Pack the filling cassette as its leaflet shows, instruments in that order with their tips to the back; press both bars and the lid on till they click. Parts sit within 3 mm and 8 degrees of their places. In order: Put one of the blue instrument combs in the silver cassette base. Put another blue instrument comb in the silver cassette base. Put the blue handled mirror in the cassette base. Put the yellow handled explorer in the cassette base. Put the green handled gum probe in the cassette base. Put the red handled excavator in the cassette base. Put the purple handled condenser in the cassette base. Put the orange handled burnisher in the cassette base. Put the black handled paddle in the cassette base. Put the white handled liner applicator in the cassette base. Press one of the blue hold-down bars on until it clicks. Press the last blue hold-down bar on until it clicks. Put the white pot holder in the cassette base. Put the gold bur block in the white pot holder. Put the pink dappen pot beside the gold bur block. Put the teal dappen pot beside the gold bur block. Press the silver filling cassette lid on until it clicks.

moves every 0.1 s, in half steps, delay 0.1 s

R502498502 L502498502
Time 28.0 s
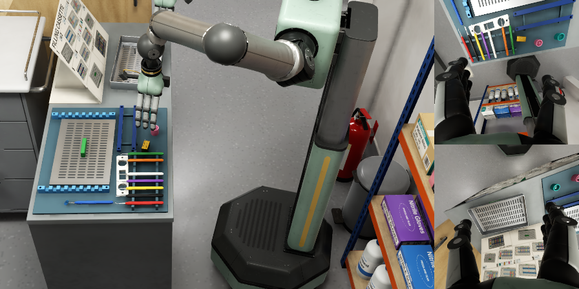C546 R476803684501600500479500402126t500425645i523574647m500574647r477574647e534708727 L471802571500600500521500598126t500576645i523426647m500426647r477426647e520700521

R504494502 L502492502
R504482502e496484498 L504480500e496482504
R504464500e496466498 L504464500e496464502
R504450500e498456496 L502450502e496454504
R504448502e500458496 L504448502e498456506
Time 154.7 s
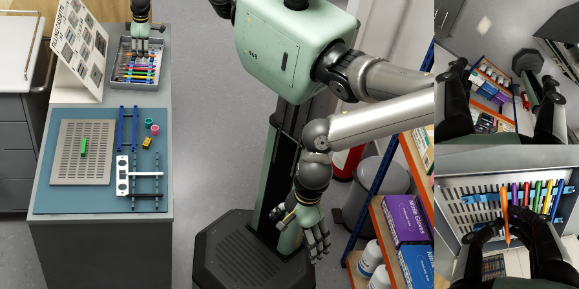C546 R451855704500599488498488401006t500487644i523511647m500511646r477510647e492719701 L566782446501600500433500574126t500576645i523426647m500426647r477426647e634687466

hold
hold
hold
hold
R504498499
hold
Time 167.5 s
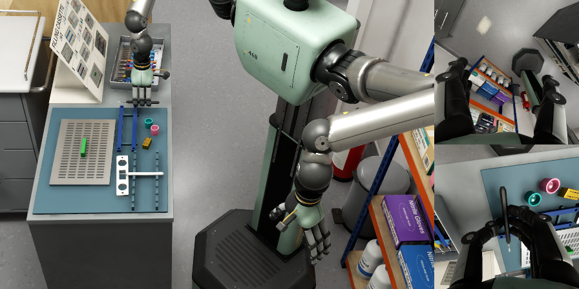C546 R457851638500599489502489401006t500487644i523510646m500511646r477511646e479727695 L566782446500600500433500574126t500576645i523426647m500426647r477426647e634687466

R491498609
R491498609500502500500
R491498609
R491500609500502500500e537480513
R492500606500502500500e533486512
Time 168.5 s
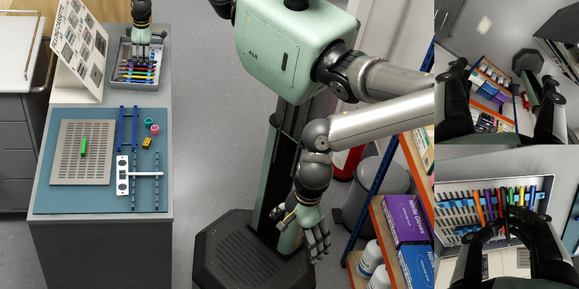C546 R452851697500599488498488401006t500487644i523510646m500511646r477511646e495716702 L566783446500600500433500574126t500576645i523426647m500426647r477426647e634687466

R494504583
R496508564
R498516535
R502516514
hold
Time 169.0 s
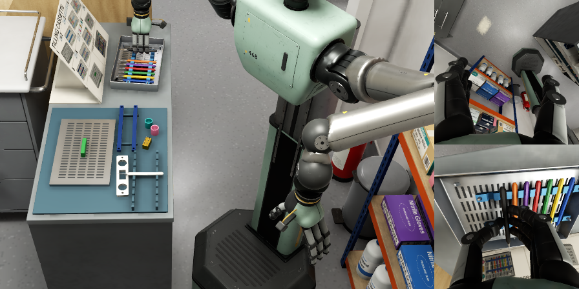C546 R451854711500599488498488401006t500487644i523510646m500511646r477511646e492719701 L566782446501600500433500574126t500576645i523426647m500426647r477426647e634687466

R503500500
hold
hold
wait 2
R504498499500502500500
R506500498
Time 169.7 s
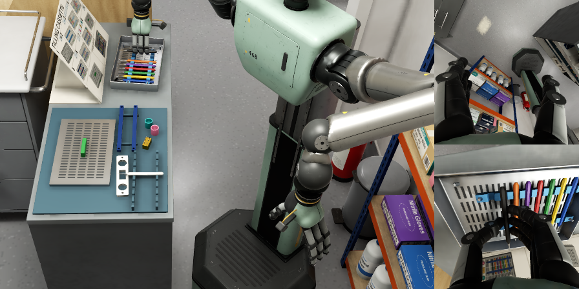C546 R451855711500599488498488401006t500487644i523510646m500511646r477511646e492719701 L566782446501600500433500574126t500576645i523426647m500426647r477426647e634687466

hold
hold
hold
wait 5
R503504500e498510501
R503512500499502498500e498514501
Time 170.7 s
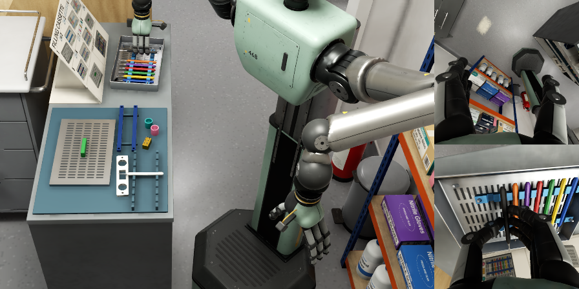C546 R451855710500599488497488401006t500487644i523510646m500511646r477511646e492720702 L566782446501600500433500574126t500576645i523426647m500426647r477426647e634687466

R502520499499504498500
R500522500
R501520502
R503514500
hold
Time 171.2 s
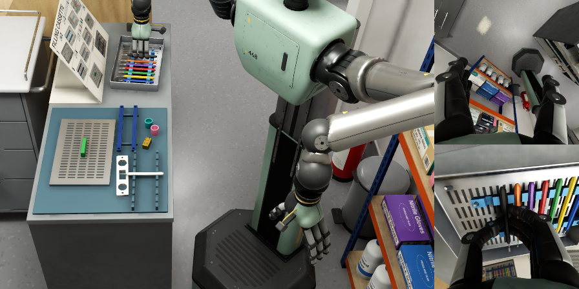C546 R451861710501599487496487401006t500487644i523510646m500511646r477511646e489724701 L566782446501600500433500574126t500576645i523426647m500426647r477426647e634687466

R504500502501500502500
hold
hold
Rt500507498i500496499m500496499r500496499
Rt500502500i500499500m500499500r500499500
Rt500499500i500501500m500501500r500501500
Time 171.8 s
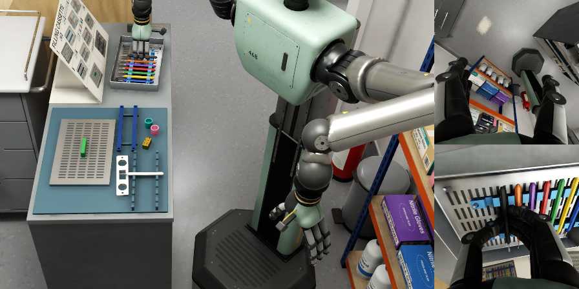C546 R451861710500599488496488401006t500487644i523510647m500511646r477511646e489724701 L566782446500600500433500574126t500576645i523426647m500426647r477426647e634687466

hold
Ri500501500m500501500r500501500
Rt500499500i500501500m500501500r500501500
R502496499r500501500
R503484497t500500499r500502500
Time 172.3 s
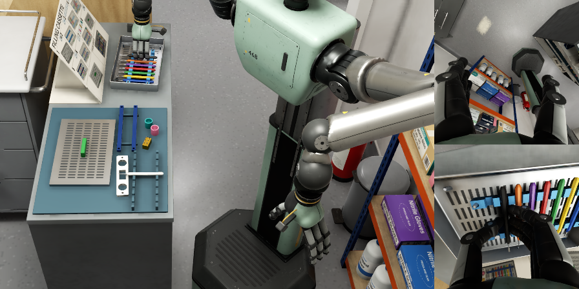C546 R451861710500599488496488401009t500485645i523512647m500512646r477512646e489724701 L566782446501600500433500574126t500576645i523426647m500426647r477426647e634687466

R503470495
R505464478i500502500m500501500
R507470455t500499501m500502500
R511480429500498500500t500499501
R513490409
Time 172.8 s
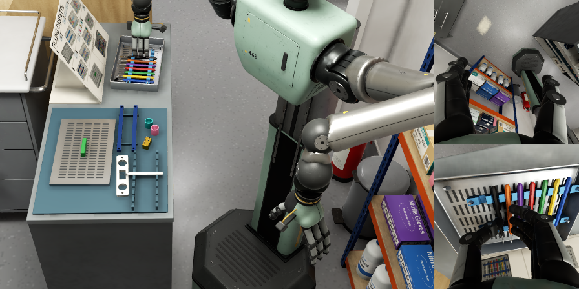C546 R452854703500599488496488401011t500485644i523514647m500513646r477514646e493718702 L566782446501600500433500574126t500576645i523426647m500426647r477426647e634687466

R512496399500498500500r500501500
R511498395e497502500
R513496393497498500500e494510499
R513496393497496500500e487512497
R515496393500496500500
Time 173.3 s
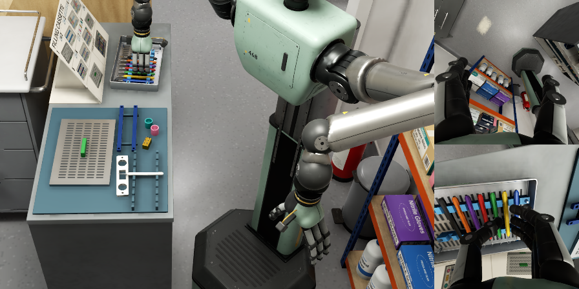C546 R454853675500599488498488401012t500484645i523514647m500514647r477515646e492719702 L566783446501600500433500574126t500576645i523426647m500426647r477426647e634687466

R514496392
R513496393500498500500
R513498393
R513498393500498500500
R511496395
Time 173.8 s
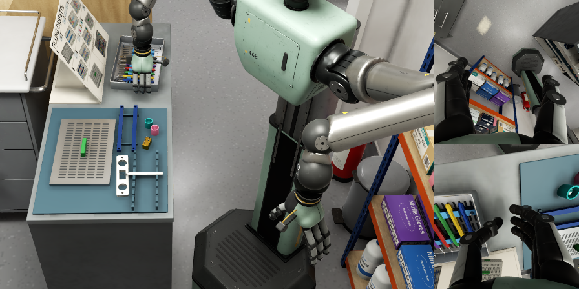C546 R457853646500599488500488401012t500484645i523514647m500514647r477515646e481725697 L566783446500600500433500574126t500576645i523426647m500426647r477426647e634687466

R513496393500496500500
R514496392
R514496392
R513496393500498500500
R513496393
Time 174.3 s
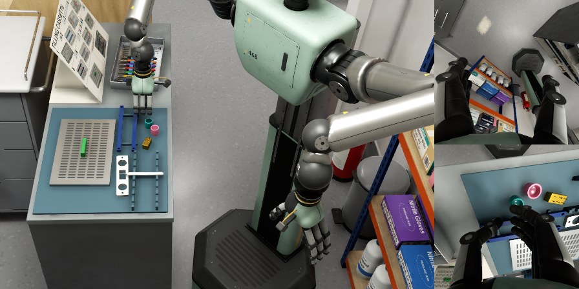C546 R460852617500599489502488401012t500484645i523514647m500514647r477515646e463736683 L566783446500600500433500574126t500576645i523426647m500426647r477426647e634687466

R514496392500498500500
R515496393499498498500e436536407
R513496393498496501500
R511494395
R514496395500498500500
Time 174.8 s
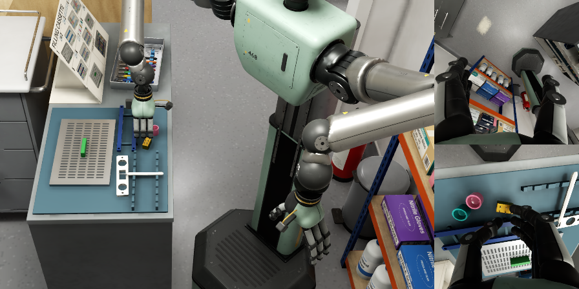C546 R463852588500599488505488401012t500484645i523514647m500514647r477515646e447746658 L566783446500600500433500574126t500576645i523426647m500426647r477426647e634687466

R514496395
R514496398500498500500
R511498410500498500500
R510504427500498500500e489510418
R506512454
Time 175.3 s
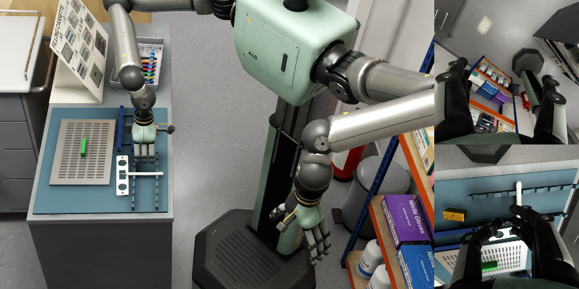C546 R466851561501599489507488401012t500484645i523514647m500514647r477515646e441752632 L566783445500600500433500574126t500576645i523426647m500426647r477426647e634687466

R503516479
R503514497
hold
hold
hold
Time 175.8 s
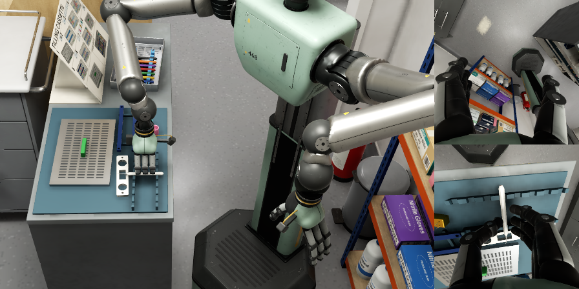C546 R466854557501599488507488401012t500484645i523514647m500514647r477515646e441753628 L566783446500600500433500574126t500576645i523426647m500426647r477426647e635687466

hold
hold
R500498503
hold
R500498503
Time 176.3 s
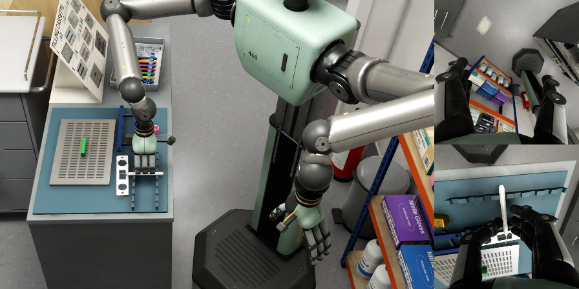C546 R466854557501599488507488401012t500484645i523514647m500514647r477515646e441753628 L566783445500600500433500574126t500576645i523426647m500426647r477426647e635687466

hold
hold
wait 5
R500508503
R500516503
R501524502
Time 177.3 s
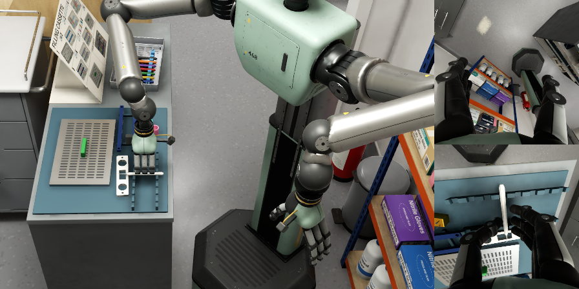C546 R466855557501599488507488401012t500484645i523514647m500514647r477515646e441754629 L566783445500600500433500574126t500576645i523426647m500426647r477426647e635687466

R501526502
R501522504
R501514502
R501508502
hold
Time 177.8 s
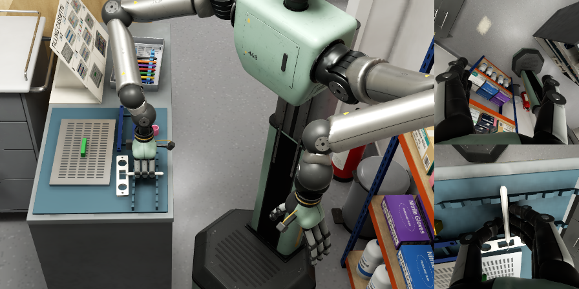C546 R466861557501599488507488401012t500484645i523514647m500514647r477515646e442757628 L566783445500600500433500574126t500576645i523426647m500426647r477426647e635687466

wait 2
Rt500503500i500496500m500497500r500497500
Rt500505500i500494500m500495500r500496500
Rr500496500
Rt500501500i500499499m500495500r500495500
Rt500502499i500498499m500499500r500499500
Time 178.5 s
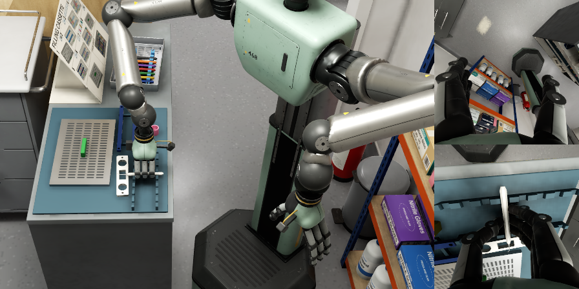C546 R466861557501599488507488401007t500486645i523511647m500511647r477512647e442757628 L566783445500600500433500574126t500576645i523426647m500426647r477426647e635687466

Rt500507497i500496498m500497499r500498499
Rt500511495i500493498m500496498r500497498
Rt500512495m500495498r500496498
R501490504m500494497r500495498
R501476504
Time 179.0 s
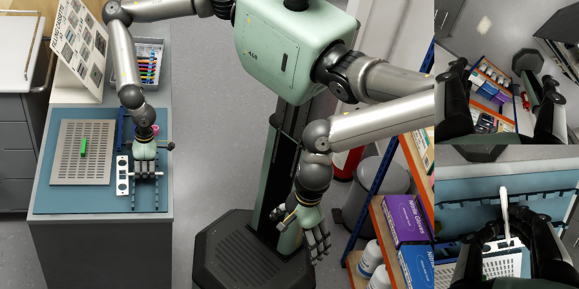C546 R466861557501599488507488401006t500488645i523510647m500511647r477511646e442757628 L566783445500600500433500574126t500576645i523426647m500426647r477426647e635687466

R500462513
R499454527
R497460549
R495476575
R491492593500502500500
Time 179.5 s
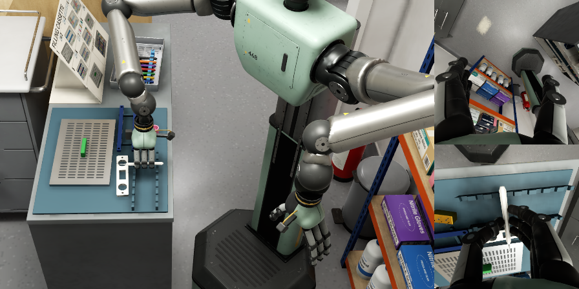C546 R465852562501599488507488401005t500487645i523510647m500511647r477511646e441752635 L566783445500600500433500574126t500576645i523426647m500426647r477426647e635687466

R489498603
R490500607
R490500607500502500500
R490500607
R492498606500502500500
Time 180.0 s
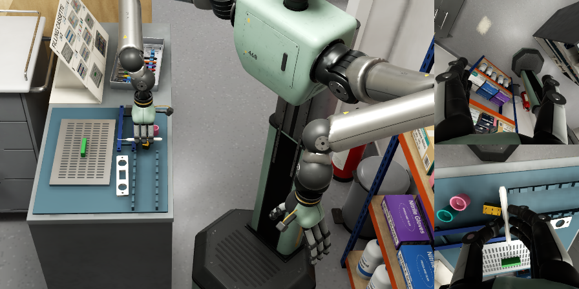C546 R462851592500599488505488401005t500487645i523510647m500511647r477511646e452744668 L566783446500600500433500574126t500576645i523426647m500426647r477426647e634687466

R492500606
R492500606
R490498604500502500500
R492498606e568460566
R492500606500502500500e569462557
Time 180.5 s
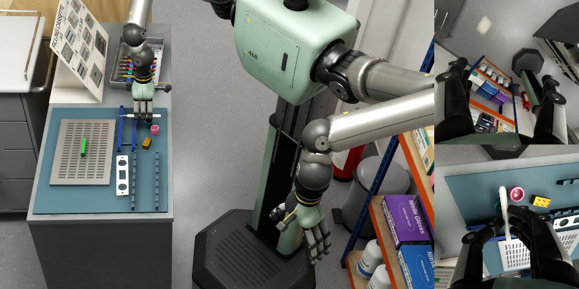C546 R460851621500599488504488401005t500487645i523510647m500511647r477511646e470732689 L566783446500600500433500574126t500576645i523426647m500426647r477426647e634688466

R490500604500502500500e565464547
R490498604500502500500e559464537
R492500606500502500500e557468531
R492498606500502500500e552468525
R492498606500502500500e549474522
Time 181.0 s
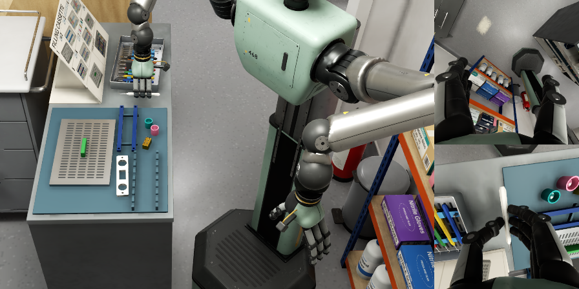C546 R457851649501599488502488401005t500487645i523510647m500511646r477511646e486723699 L566783446500600500433500574126t500576645i523426647m500426647r477426647e634687466

R492498606
R492500606500502500500
R492500606
R490498604501502502500
R492498603501502502500
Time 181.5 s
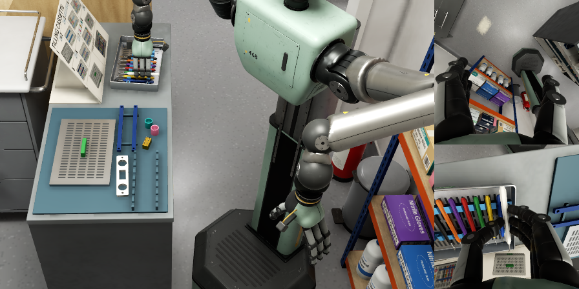C546 R455851677501599488500488401005t500487645i523510647m500511646r477511646e495717702 L566782446500600500433500574126t500576645i523426647m500426647r477426647e634687466

R492498606e511500504
R490498604500502500500
R492498603500504500500
R494500596
R494504580
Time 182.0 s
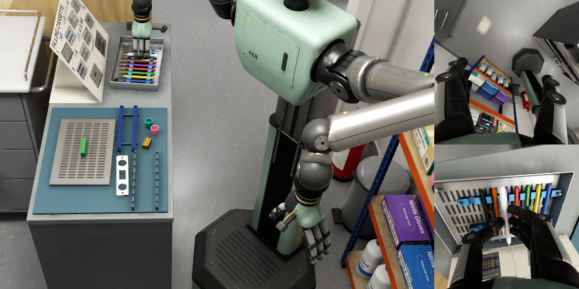C546 R452851705500599488498488401005t500487645i523510647m500511646r477511646e495718702 L566782446500600500433500574126t500576645i523426647m500426647r477426647e634687466

R496510558
R498516533
R502516514
hold
hold
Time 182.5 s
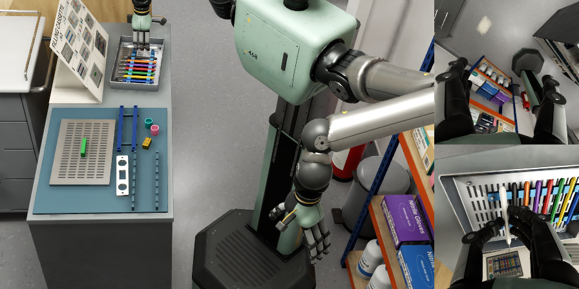C546 R451855717500599488498488401005t500487645i523510647m500511646r477511646e492721702 L566782446501600500433500574126t500576645i523426647m500426647r477426647e634687466

hold
hold
hold
R504498499
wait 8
R503502500498502501500
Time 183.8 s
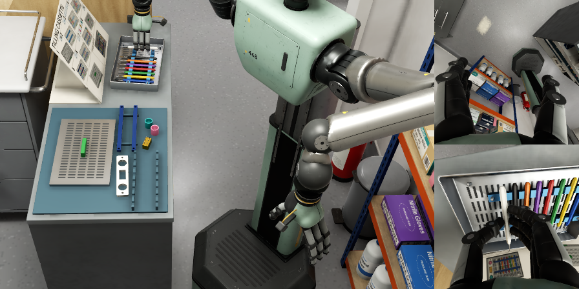C546 R451855716500599488498488401005t500487645i523510647m500511646r477511646e492721702 L566782446501600500433500574126t500576645i523426647m500426647r477426647e634687466

R503506500497504500500
R501510502497504500500
R501512502497504500500
R503514503
R503518500
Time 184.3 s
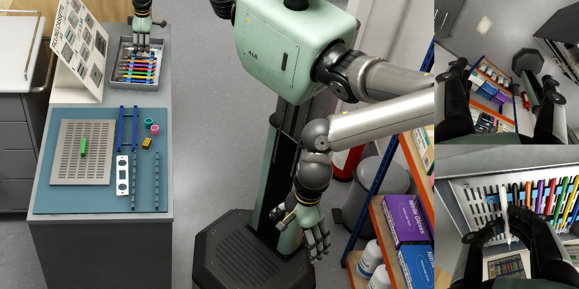C546 R451858717500599486495486401005t500487645i523510647m500511646r477511646e491724702 L566782446501600500433500574126t500576645i523426647m500426647r477426647e634687466

R502518499
R503514500
hold
hold
hold
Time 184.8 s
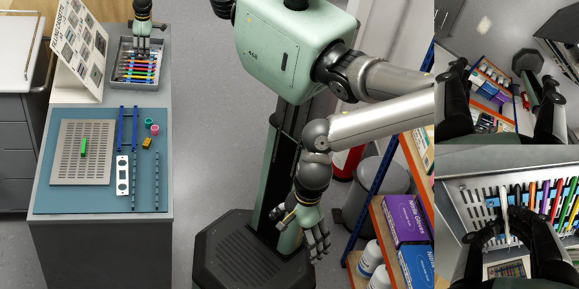C546 R451861716500599486495486401005t500487645i523510647m500511646r477511646e489726701 L566782446500600500433500574126t500576645i523426647m500426647r477426647e634687466

Rt500508497i500495498m500496498r500496498
Rt500503499i500498499m500499499r500499499
Rt500499500i500501500m500501500r500501500
hold
Rt500499500i500501500m500501500r500501500
Ri500501500m500501500r500502500
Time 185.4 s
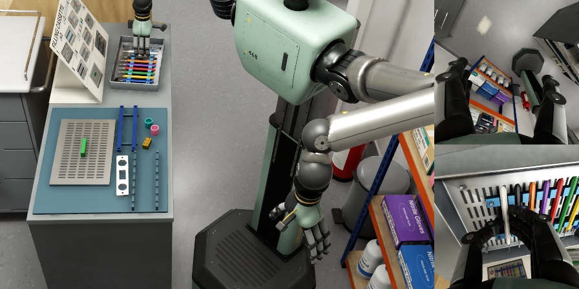C546 R451861716500599486495486401009t500486645i523511647m500512647r477512646e489726701 L566782446500600500433500574126t500576645i523426647m500426647r477426647e634687466

Rt500498500i500502500m500502500r500503501
hold
Rr500503501
Rt500500499
R503496500r500503500
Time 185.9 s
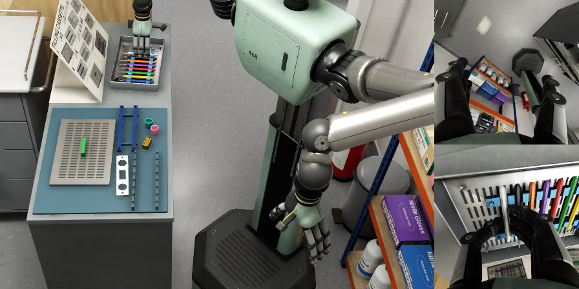C546 R451861716500599486495486401012t500484645i523513647m500514647r477514646e489726701 L566782446500600500433500574126t500576645i523426647m500426647r477426647e634687466

R503484500r500503500
R503470500
R503464500i500502499r500499500
R504466502i500501499
R503480500t500500501m500501500
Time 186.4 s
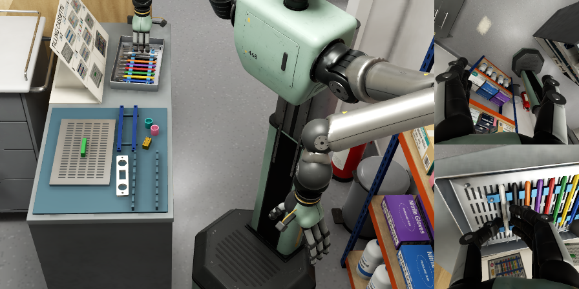C546 R451855716500599486495486401012t500484644i523514647m500514647r477515646e492722702 L566782446501600500433500574126t500576645i523426647m500426647r477426647e634687466

R503492500
hold
hold
hold
hold
hold
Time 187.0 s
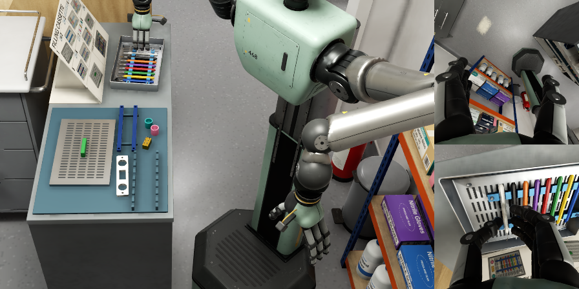C546 R451854716500599486495486401013t500484645i523514646m500515647r477514646e493721702 L566782446500600500433500574126t500576645i523426647m500426647r477426647e634687466

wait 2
R504498489500496500500t500499500i500501500m500501500r500501500
R504498473500488500500t500496500i500504500m500504500r500504500
R503498456500480500500e499494498
R501496439500472500500
R502496428501466502500
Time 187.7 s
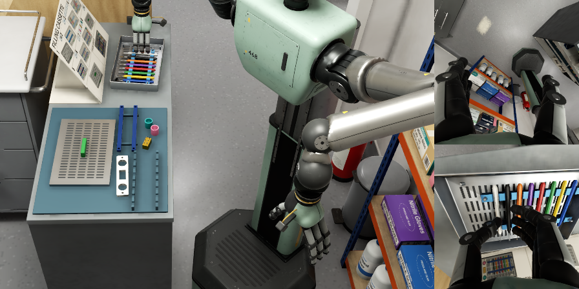C546 R451854709502599486506486401019t500481645i523517646m500518647r477518646e492719702 L566783446501600500433500574126t500576645i523426647m500426647r477426647e634687466

R503496422501464502500
R503498419500464500500
R503498419500462500500
R502498418500462500500
R502496418500462500500
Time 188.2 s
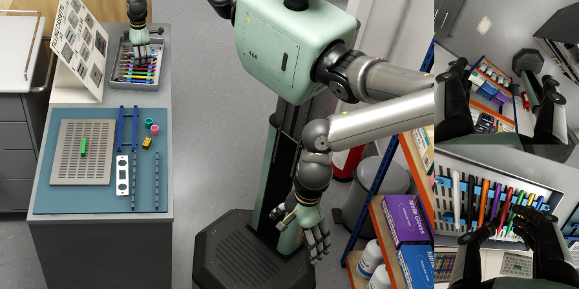C546 R451853688506599488539487409020t500480645i523518646m500519647r477518646e487717699 L566783446501600500433500574126t500576645i523426647m500426647r477426647e634687466

R502496418500462500500
R505498418500462500500e477514491
R503498419500462500500e477520491
R502496418500462500500
R503496419500464500500
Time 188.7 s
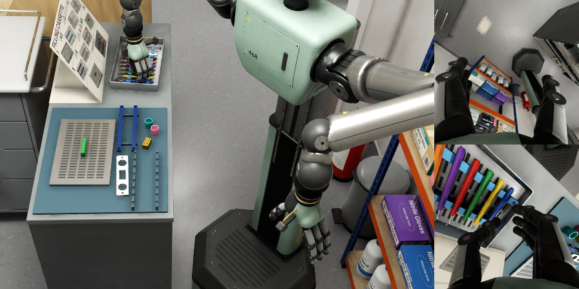C546 R451853666510599491569487429021t500480645i523518646m500519647r477518646e481721696 L566783446500600500433500574126t500576645i523426647m500426647r477426647e634687466

R503498419500464500500
R503498419500462500500
R502498418500462500500
R502496418498462501500
R502496418498464501500
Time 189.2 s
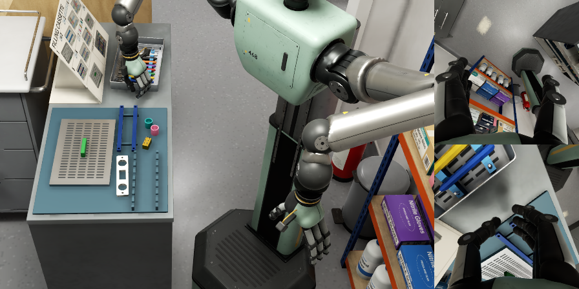C546 R451853644512599495589487457021t500480645i523518646m500519647r477518646e471728690 L566783446500600500433500574126t500576645i523426647m500426647r477426647e634687466

R505496418501464502500
R503498419501462502500
R502498418500462500500
R503498422500466500500
R503500432500470500500
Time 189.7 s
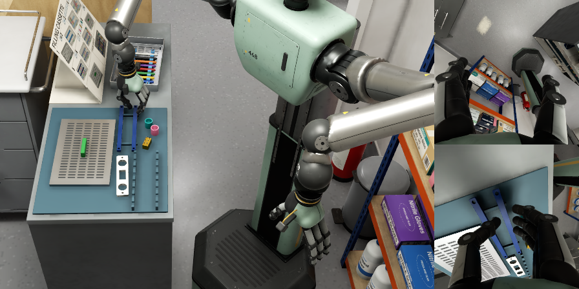C546 R451852622513599499599487490021t500480645i523518646m500519647r477518646e459739679 L566783446500600500433500574126t500576645i523426647m500426647r477426647e634687466

R503504448500474500500
R502512467500484500500
R502518483500492500500
R503514495
hold
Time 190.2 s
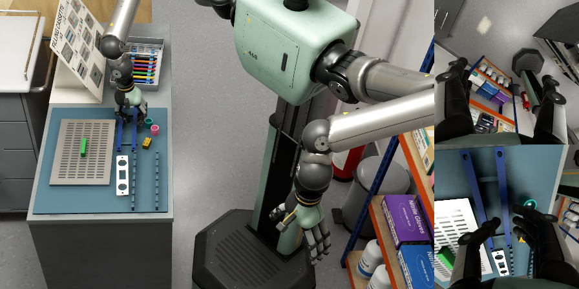C546 R452855611513599501599487507021t500480645i523518646m500519647r477518646e454745671 L566783446500600500433500574126t500576645i523426647m500426647r477426647e634687466

hold
hold
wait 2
R498498501
hold
hold
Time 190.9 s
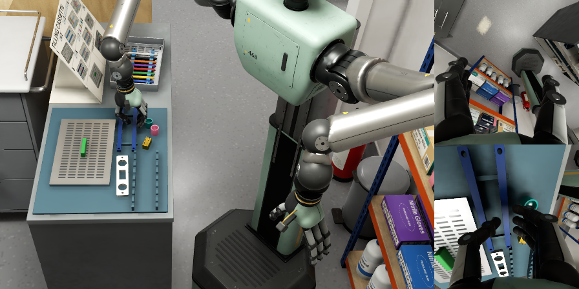C546 R451855611513599501599487507021t500480645i523518646m500519647r477518646e454745671 L566783446500600500433500574126t500576645i523426647m500426647r477426647e634687466

hold
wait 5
R503508500
R503518500
R503526500
R501528502500500503500
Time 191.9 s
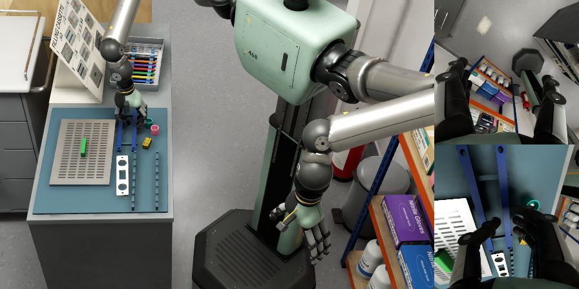C546 R451858611513599501599487507021t500480645i523518646m500519647r477518646e454746670 L566783446500600500433500574126t500576645i523426647m500426647r477426647e634687466

R501524502
R503516503
R501508502
hold
Rt500499500
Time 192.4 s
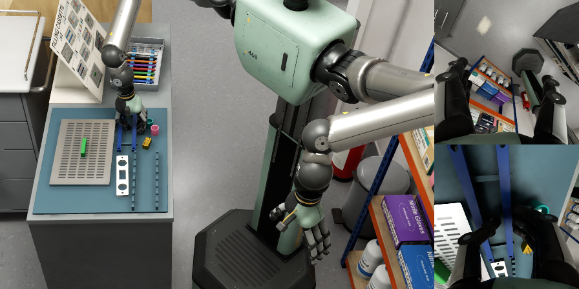C546 R451863611512599501599488507020t500481645i523518646m500519647r477518646e454748669 L566783446500600500433500574126t500576645i523426647m500426647r477426647e634687466

hold
Rt500502500i500499500m500498500r500499500
Rt500505500i500496500m500495500r500496500
Rm500495500
Rt500506500i500496500m500495500r500496500
Rt500505500i500495500m500495500r500495500
Rt500501500m500499500
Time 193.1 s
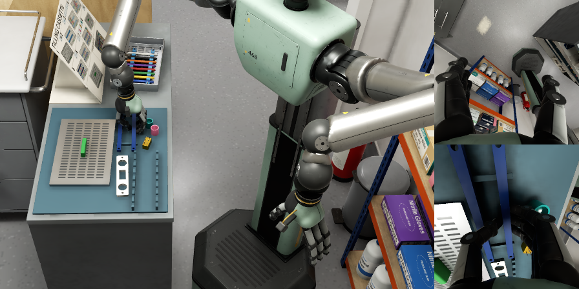C546 R451863611512599501599488507011t500485646i523513647m500514647r477514647e454748669 L566783446500600500433500574126t500576645i523426647m500426647r477426647e634687466

Rt500502499i500499500m500498499r500499500
Rt500511495i500496498m500494497r500496498
Rt500520490i500492496m500490496r500492496
Rt500526487i500488495m500487495r500488495
R504496502t500524487
R503482503t500523488m500487495
